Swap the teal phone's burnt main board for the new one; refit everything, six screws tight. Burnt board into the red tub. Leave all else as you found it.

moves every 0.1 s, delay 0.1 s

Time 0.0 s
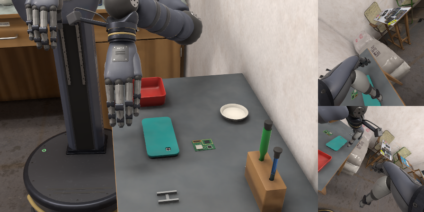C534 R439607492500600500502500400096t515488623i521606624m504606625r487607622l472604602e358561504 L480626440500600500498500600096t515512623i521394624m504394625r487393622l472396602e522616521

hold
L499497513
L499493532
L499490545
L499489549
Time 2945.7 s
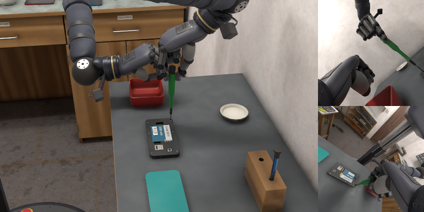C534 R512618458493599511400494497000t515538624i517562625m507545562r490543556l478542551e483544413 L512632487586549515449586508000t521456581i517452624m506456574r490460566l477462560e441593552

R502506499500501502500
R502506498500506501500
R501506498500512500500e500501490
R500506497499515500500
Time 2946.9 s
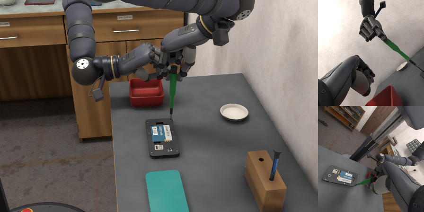C534 R512619458494599513402491520000t513538624i517562625m507545562r490543556l478542551e482545409 L511632487586549515449586508000t521456581i517452624m506456574r490460566l477462560e441593552

R500505496500515500500
R499505496500515500500t507521491
R499505498500509500500
hold
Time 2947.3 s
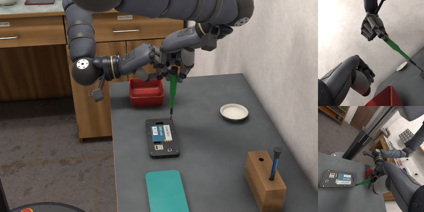C534 R512619457496599514409491539000t511538624i517562625m507545562r490543556l478542551e481546402 L511632487586549515449586508000t521456581i517452624m506456574r490460566l477462560e441593552

R500505500499501500500
Rt509522491
hold
R500505498500501500500
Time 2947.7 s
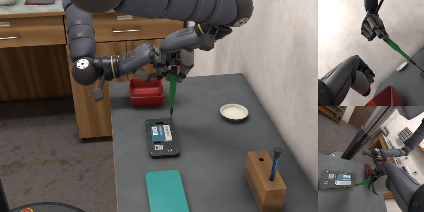C534 R512619457496599514409491540000t512538624i517562625m507545562r490543556l478542551e480546401 L511632487586549515449586508000t521456581i517452624m506456574r490460566l477462560e441593552

R500505497500507501500
R500506496500512501500e496501486
R500505496500515501500
R499505497500515501500
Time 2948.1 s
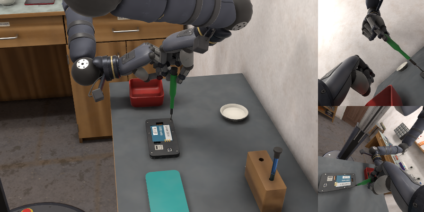C534 R512619456497599515416489553000t513538624i517562625m507545562r490543556l478542551e479546396 L511632487586549515449586508000t521456581i517452624m506456574r490460566l477462560e441593552

R499505498500509500500
hold
R500505500500501500500
hold
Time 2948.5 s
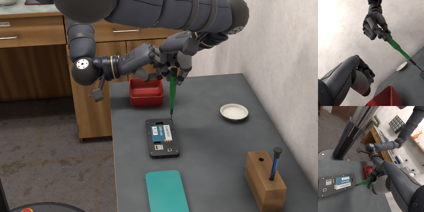C534 R512619456498599515420489559000t514538624i517562625m507545562r490543556l478542551e478546393 L511632487586549515449586508000t521456581i517452624m506456574r490460566l477462560e441593552

hold
R499504501499500499500
R498502503498500498500
R497501504497500497500
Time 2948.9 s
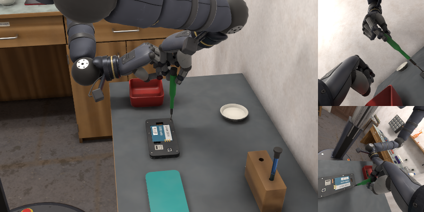C534 R512619456499599515420490560000t514538624i517562625m507545562r490543556l478542551e478546392 L512632487586549515449586508000t521456581i517452624m506456574r490460566l477462560e441593552

R497499503
R499498502499500498500
R500497501
R499497500
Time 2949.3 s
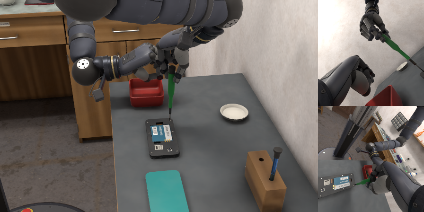C534 R511618458502599512420494560001t517538624i517562625m507545562r490543556l478542551e478545391 L512632487586549515449586508000t521456581i517452624m506456574r490460566l477462560e441593552

R498498500499500499500
hold
hold
Rt502522491
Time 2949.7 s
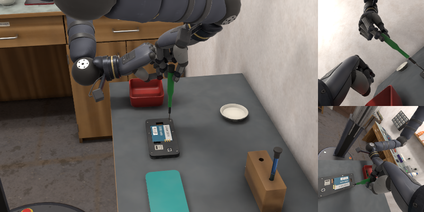C534 R511617458503599511420495560001t518538624i517562625m507545562r490543556l478542551e478544391 L512632487586549515449586508000t521456581i517452624m506456574r490460566l477462560e441593552

R500501500
hold
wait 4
Rt501522491
hold
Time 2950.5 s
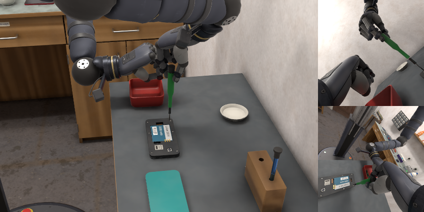C534 R511618458503599511420495560001t517538624i517562625m507545562r490543556l478542551e478544391 L512632487586549515449586508000t521456581i517452624m506456574r490460566l477462560e441593552

hold
hold
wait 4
Rt501522491
hold
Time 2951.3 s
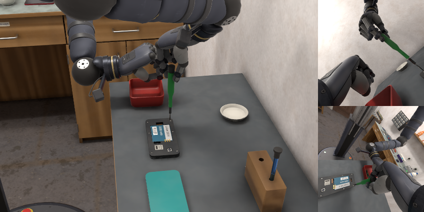C534 R511618458503599512420495560001t516538624i517562625m507545562r490543556l478542551e478544391 L512632487586549515449586508000t521456581i517452624m506456574r490460566l477462560e441593552

hold
hold
hold
hold
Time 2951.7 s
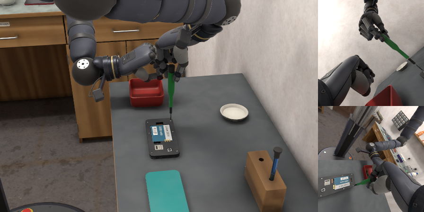C534 R511618458503599511420495560000t515538624i517562625m507545562r490543556l478542551e478544391 L512632487586549515449586508000t521456581i517452624m506456574r490460566l477462560e441593552

hold
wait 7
Rt501521491
hold
hold
